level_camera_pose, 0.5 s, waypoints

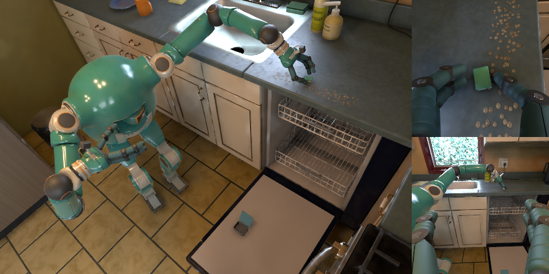R -347 651 569, 67 7 74, 74 -3 -67, 126, tips 0 -75 146, 12 74 147, -12 74 147. L 296 797 931, 64 72 -27, -55 18 -81, 41, tips 0 29 145, 12 -29 147, -12 -29 147. Camera 1729, -11 77 63, 99 15 0
R413663392567507574574497433126t500500500i500500500m500500500 L574699483564572473445518419041t500500500i500500500m500500500

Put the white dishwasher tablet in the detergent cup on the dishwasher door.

L574699483563573474445519419017t500488500i500512500m500512500
